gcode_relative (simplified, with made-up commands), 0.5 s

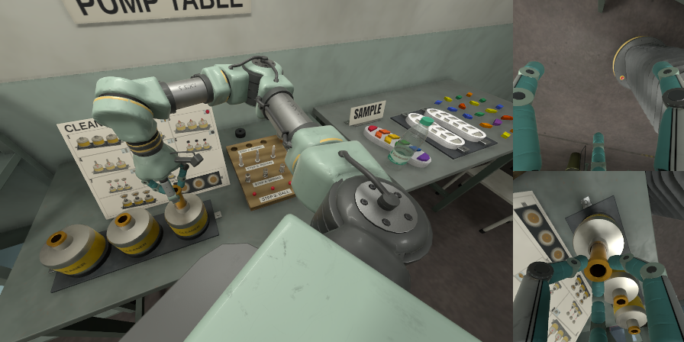R 427 -144 169, 1 -1 -100, -14 99 -1, 30, tips 0 -24 146, 20 11 146, -20 11 146. L 301 384 188, 0 0 -100, 33 -95 0, 142, tips 0 82 147, 71 -41 147, -71 -41 147. Base. Head -50 48. Camera 76 -59 566, 43 -52 -74, -77 -64 0

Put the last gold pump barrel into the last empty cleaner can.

T1 G91 G1 X0.6 Y0.1 Z-43.0 A0.0 B0.0 C0.0 S15.8
